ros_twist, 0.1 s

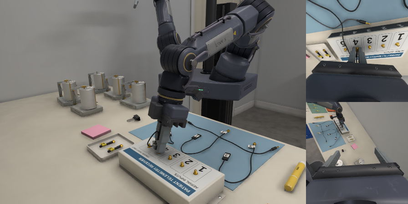R 388 -204 471, 68 43 -59, 71 -58 40, 110. L 698 233 58, 23 -11 -97, 40 92 0, 8. Camera 1085 553 346, -72 -62 -32, -65 76 -4

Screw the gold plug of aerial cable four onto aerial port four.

right_twist: {linear: {x: 0.000, y: 0.001, z: 0.000}, angular: {x: 0.00, y: 0.00, z: 0.00}}
right_gripper: {position: 0.110}
left_twist: {linear: {x: 0.003, y: 0.005, z: 0.000}, angular: {x: -0.09, y: 0.02, z: -1.29}}
left_gripper: {position: 0.023}
